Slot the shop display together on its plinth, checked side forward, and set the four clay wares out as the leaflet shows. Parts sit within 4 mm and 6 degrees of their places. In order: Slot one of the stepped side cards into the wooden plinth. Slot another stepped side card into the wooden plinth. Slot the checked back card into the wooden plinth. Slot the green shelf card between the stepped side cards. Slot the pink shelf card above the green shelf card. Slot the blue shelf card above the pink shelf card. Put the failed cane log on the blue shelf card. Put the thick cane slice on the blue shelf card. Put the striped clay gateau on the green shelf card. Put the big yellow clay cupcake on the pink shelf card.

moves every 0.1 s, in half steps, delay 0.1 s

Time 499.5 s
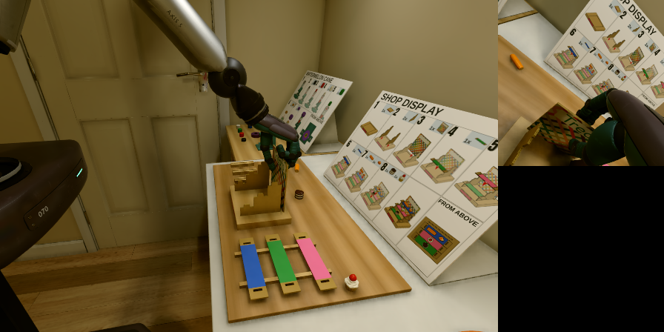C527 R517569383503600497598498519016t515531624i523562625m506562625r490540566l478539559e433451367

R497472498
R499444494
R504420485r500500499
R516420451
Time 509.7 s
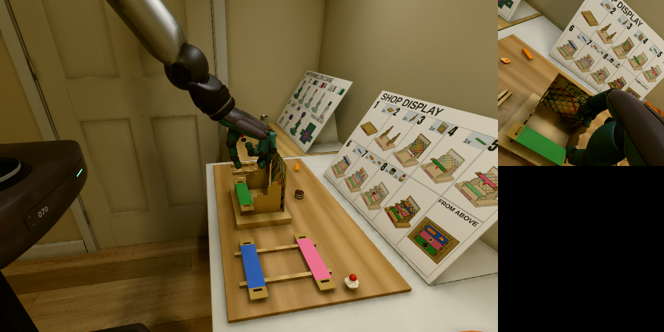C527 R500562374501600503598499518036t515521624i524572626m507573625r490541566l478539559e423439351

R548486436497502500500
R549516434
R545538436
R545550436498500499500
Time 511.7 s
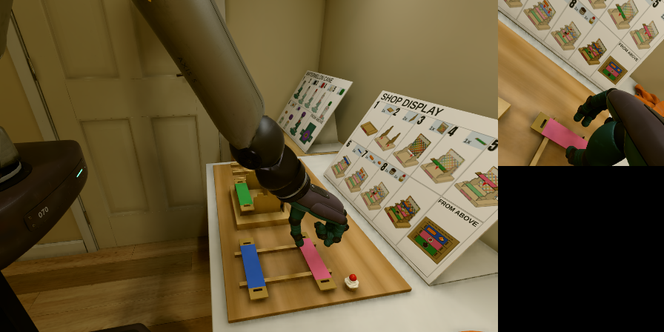C527 R529586337500600500599500517036t515521624i524572626m507573625r490541566l478539559e462457313

R499542502
R499538502
R497528500
R498516499
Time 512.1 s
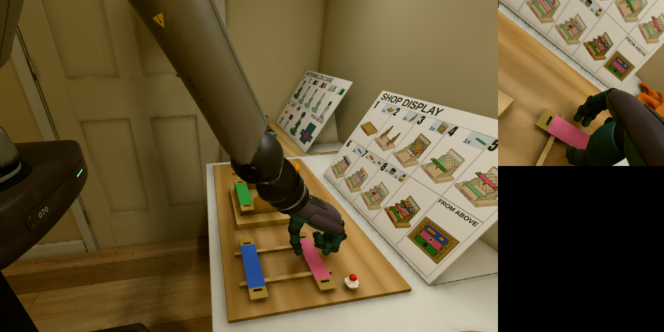C527 R529592337500600500599500517036t515521624i524572626m507573625r490541566l478539559e467462311

hold
hold
hold
hold
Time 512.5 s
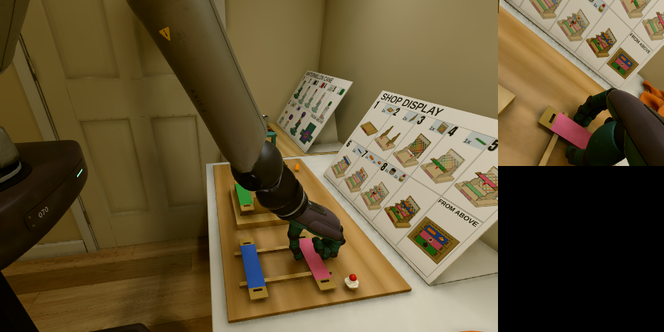C527 R529594337500600500599500517036t515521624i524572626m507573625r490541566l478539559e468463311

Rt500506500i500494500m500495500
hold
Ri500494500m500495500
Rt500500499i500498500m500495500
Rt500502499i500497499m500499499
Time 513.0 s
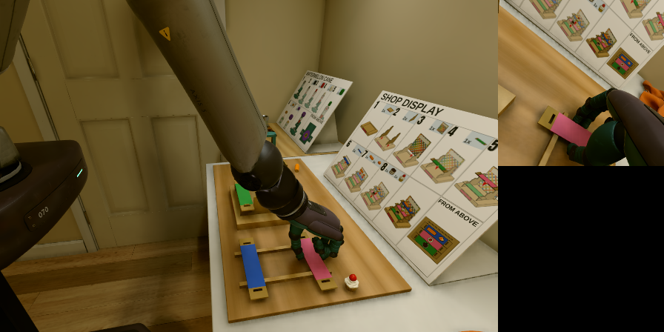C527 R529594337500600500599500517027t515525625i524567626m507568626r490541566l478539559e468463311

Rt500504499r500500499l501500499
Rr500500498l501501498
Rr500500497
Rt501504500l500500498
hold
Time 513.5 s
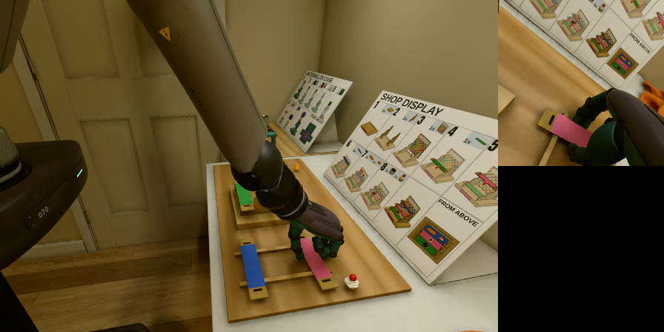C527 R529594337500600500599500517027t514525624i524567625m507568625r490541564l479540558e468463311

hold
hold
R494484501
R488468503500500497500
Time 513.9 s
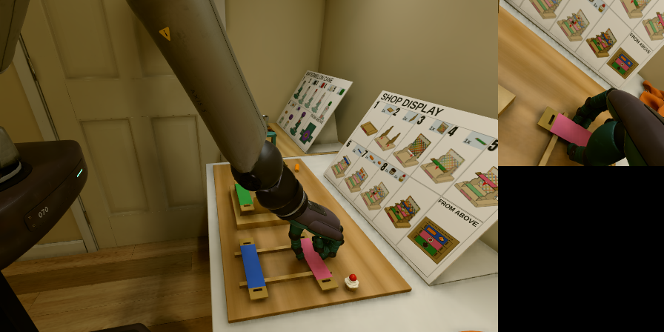C527 R529594337500600500599500517027t515525625i524567625m507568625r490540563l479539557e468463311

R463452514501500493500
R433442526503500487500
R407434536504500482500
R394428544503500480500e433442498
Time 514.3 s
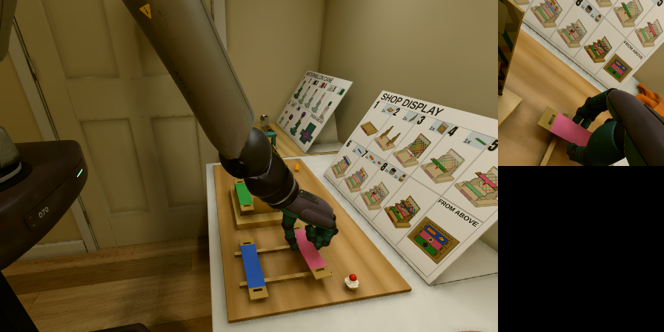C527 R525588339503600501599497517027t515525625i524567625m507568625r490540563l479539557e463458311

R391430551505500478500e434444509
R394434556503500477500
R408446568503500477500
R427460580503500477500
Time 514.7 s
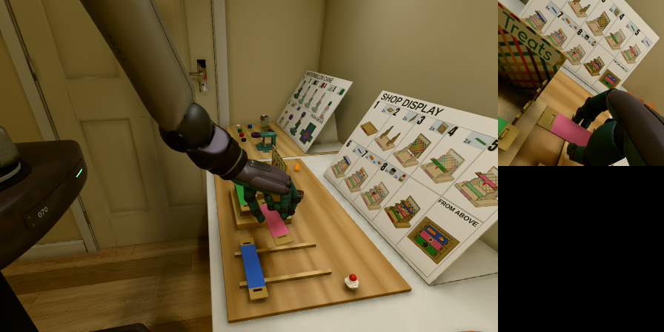C527 R508576347516599503597484516027t515525625i524567625m507568625r490540563l479539557e452448312

R450476595505500478500
R471492607505500478500
R488504618505500478500e559546577
R500512620505500478500
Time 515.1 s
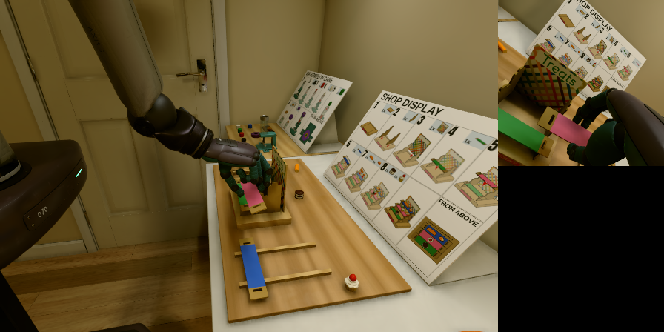C527 R499571362528596505594471516027t515525625i524567625m507568625r490540563l479539557e451447322

R503514602504500482500
R503512577503500487500
R501506544502500491500
R499502520
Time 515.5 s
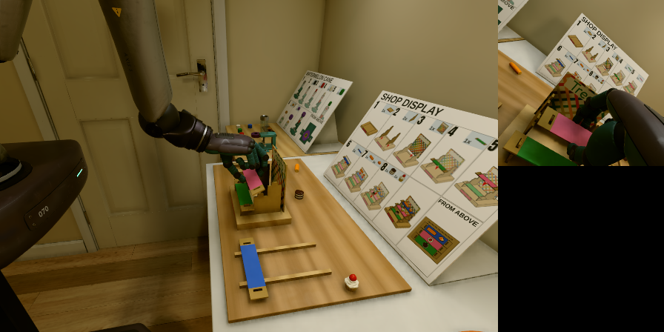C527 R500573380538592506591461515027t515525625i524567625m507568625r490540563l479539557e460456334

hold
hold
hold
R506508499502502501500
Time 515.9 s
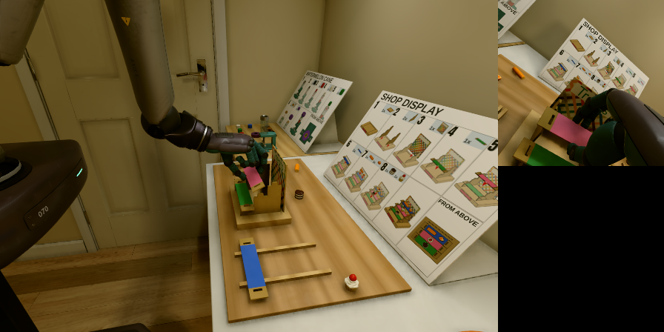C527 R500574382540591507590459515027t515525625i524567625m507568625r490540563l479539557e462457337

R513518500505504504500
R513520500505504504500
R508518499
R504514498
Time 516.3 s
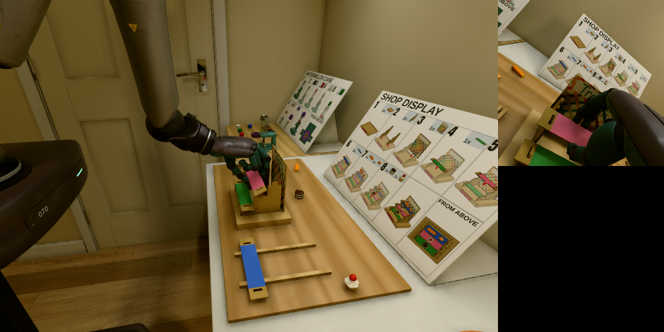C527 R502576383539592508591461512027t515525625i524567625m507568625r490540563l479539557e464459337

R500514497
hold
hold
hold
